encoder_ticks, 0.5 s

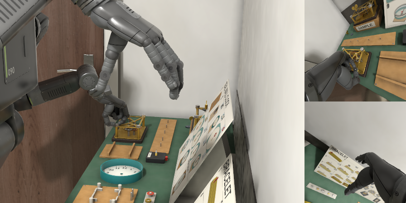R joints 77 69 -37 109 -104 99 -149, 428 -372 434, 0 0 -100, 100 0 0, 96, tips 15 -12 123, 21 106 124, 4 106 125, -13 107 122, -28 104 102. L joints -32 14 39 129 16 -73 25, 215 485 54, 1 1 -100, -71 -70 -1, 3, tips 17 -34 106, 18 -60 108, 6 -44 74, -10 -40 66, -22 -39 60. Torso joints 387. Base. Camera 540 -1077 621, -12 95 -28, 99 13 2
2921,2832,1627,3290,868,3180,356,96,15,-12,123,21,106,124,4,106,125,-13,107,122,-28,104,102,1683,2210,2491,3519,2226,1214,2332,3,17,-34,106,18,-60,108,6,-44,74,-10,-40,66,-22,-39,60,387,0,0,2048

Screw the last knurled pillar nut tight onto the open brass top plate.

2921,2832,1626,3289,867,3180,356,96,15,-12,123,21,106,124,4,106,125,-13,107,122,-28,104,102,1579,2317,2518,3469,2473,1349,2131,0,20,-54,95,23,-39,96,6,-44,69,-10,-40,60,-20,-39,55,387,0,0,2048
